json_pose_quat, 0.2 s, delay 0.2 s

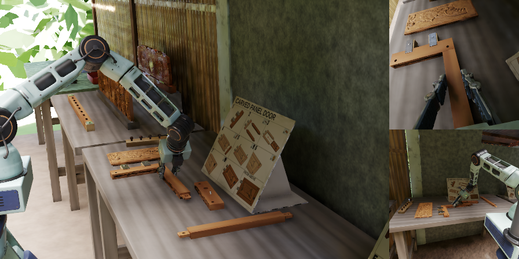R 541 271 31, -9 67 -73, 99 14 0, 35. Base. Camera 315 -1568 686, 17 95 -26, 98 -19 -5
{"arm": {"position": [0.541, 0.271, 0.031], "rotation": [0.275, -0.609, -0.704, -0.241], "gripper": 0.035}, "base": [0.000, 0.000, 0.000]}

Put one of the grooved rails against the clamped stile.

{"arm": {"position": [0.541, 0.274, 0.031], "rotation": [0.281, -0.604, -0.705, -0.244], "gripper": 0.056}}
